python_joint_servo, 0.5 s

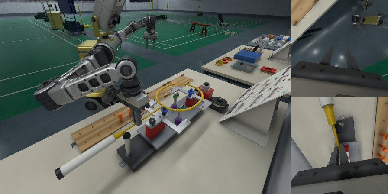R joints 108 109 -86 113 -94 105 138, 269 -533 195, 13 -12 -98, -68 71 -17, 6. L joints 113 68 -85 123 -69 107 -37, 330 270 244, 0 1 -100, -100 9 0, 40. Torso joints 339. Base. Camera 300 -882 559, 0 81 -58, 100 1 1
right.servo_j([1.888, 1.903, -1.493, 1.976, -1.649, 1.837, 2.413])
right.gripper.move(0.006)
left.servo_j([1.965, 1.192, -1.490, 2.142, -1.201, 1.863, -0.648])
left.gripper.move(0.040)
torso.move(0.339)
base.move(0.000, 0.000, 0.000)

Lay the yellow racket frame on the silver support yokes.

right.servo_j([1.874, 1.919, -1.516, 1.984, -1.656, 1.797, 2.416])
right.gripper.move(0.000)
